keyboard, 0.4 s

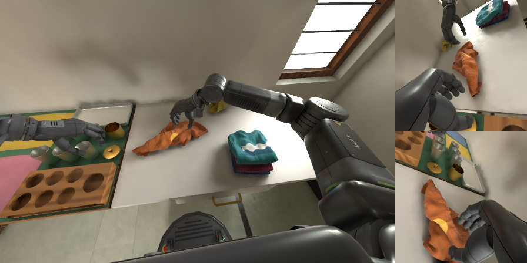R -62 418 393, -7 100 2, -95 -7 32, 44, tips 15 17 124, 21 76 126, 4 76 125, -12 77 121, -27 79 109. L -356 377 243, 7 100 5, -78 9 -62, 44, tips 15 -17 124, 21 -76 125, 4 -77 125, -13 -77 122, -28 -79 109. Base. Head -8 48. Camera 1382, 1 77 64, 100 -1 0

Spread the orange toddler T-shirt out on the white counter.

R> d64 f9 w15 e2 L> d33 f38 w30
